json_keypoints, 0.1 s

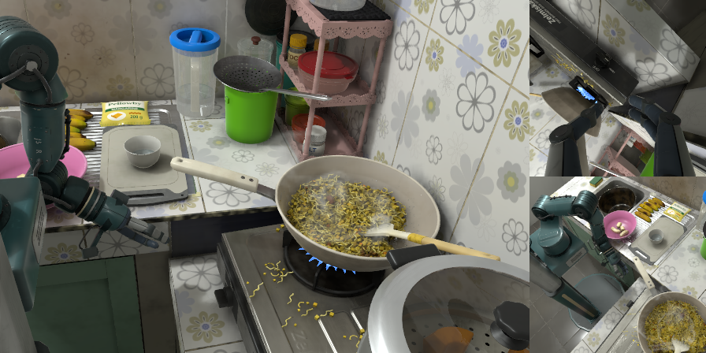R 205 -269 826, -16 -80 -57, 71 32 -63, 32, tips 0 -25 122, 10 21 123, -10 21 123. Camera -519 -247 1495, 78 -24 -58, -24 -97 8
{"arm": {"points": [224.0, -172.7, 895.3, 187.0, -277.3, 842.8, 223.5, -261.0, 810.0], "thumb": [0.0, -25.5, 122.0], "index": [9.7, 20.6, 123.2], "middle": [-9.7, 20.6, 123.1]}}

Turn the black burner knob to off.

{"arm": {"points": [210.5, -190.2, 862.3, 162.9, -297.1, 825.3, 192.1, -283.5, 784.7], "thumb": [0.0, -24.5, 122.1], "index": [9.7, 22.2, 123.5], "middle": [-9.7, 22.2, 123.4]}}
